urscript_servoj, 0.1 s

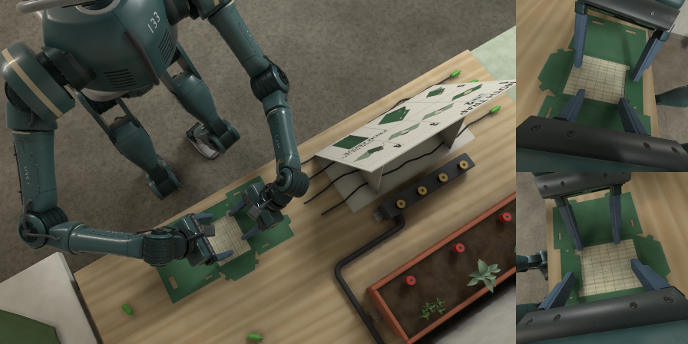R joints 51 39 -49 95 -100 75 -39, 513 -120 845, 15 55 -82, 98 -18 6, 100. L joints 53 4 -39 64 -106 86 -64, 528 -57 837, -14 -68 -72, -98 20 0, 60. Torso joints 321. Base. Camera 688 -131 1865, -22 19 -96, 65 76 0
servoj([0.8922, 0.6872, -0.8595, 1.6583, -1.7396, 1.3155, -0.6876]) # right
rq_move(23) # right
servoj([0.9249, 0.0697, -0.6825, 1.1102, -1.8473, 1.5073, -1.1117]) # left
rq_move(116) # left
set_torso([0.321])
set_base([0.000, 0.000, 0.0000])

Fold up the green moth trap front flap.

servoj([0.8921, 0.6871, -0.8597, 1.6573, -1.7412, 1.3155, -0.6880]) # right
servoj([0.9158, 0.0646, -0.6953, 1.0958, -1.8626, 1.4967, -1.1241]) # left
